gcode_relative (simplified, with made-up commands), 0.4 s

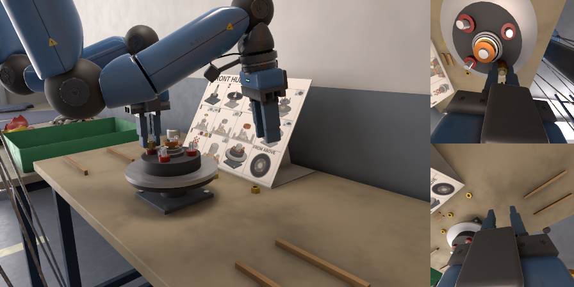R 463 -391 187, 14 -6 -99, -42 -91 0, 34. L 356 -119 139, 0 0 -100, -99 12 0, 20. Base. Camera -22 -810 341, 62 74 -26, 76 -65 -2

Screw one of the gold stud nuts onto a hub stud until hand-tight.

T2 G91 G1 X0.5 Y0.0 Z-0.2 A0.3 B0.4 C-46.3 S0.1
